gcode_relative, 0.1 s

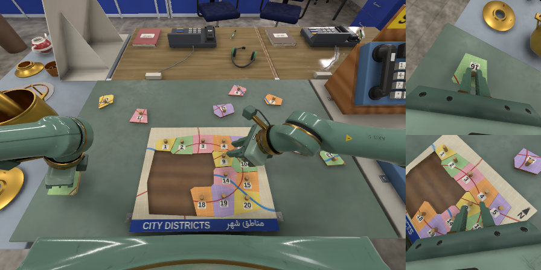R 387 -95 71, 28 48 -83, 87 -49 1, 29. L 298 388 67, -15 55 -82, 96 27 0, 11. Base. Head 0 57. Camera 161 0 500, 54 0 -84, 0 -100 0

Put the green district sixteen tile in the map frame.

T1 G91 G1 X1.0 Y-23.8 Z0.4 A-1.4 B1.1 C-2.0 S28.9
T2 G91 G1 X-5.2 Y-17.3 Z1.7 A0.3 B0.0 C5.9 S0.4
